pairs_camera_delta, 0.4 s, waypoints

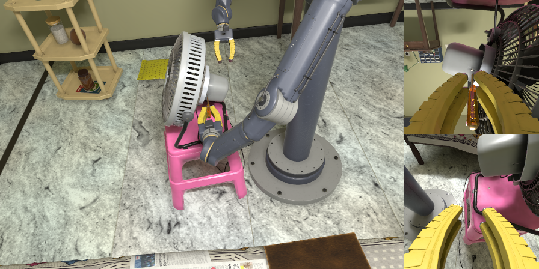R 117 -369 1563, 8 100 -3, -100 8 6, 35. L 29 -104 1336, -4 -72 69, -98 15 11, 9. Camera 1589, -10 -66 -74

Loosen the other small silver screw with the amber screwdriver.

R: position x=+0 y=+0 z=+0 rotation rx=+0.0 ry=-0.1 rz=+0.0 grip=-1 | L: position x=-5 y=+0 z=+0 rotation rx=-0.5 ry=-15.6 rz=+14.0 grip=-9
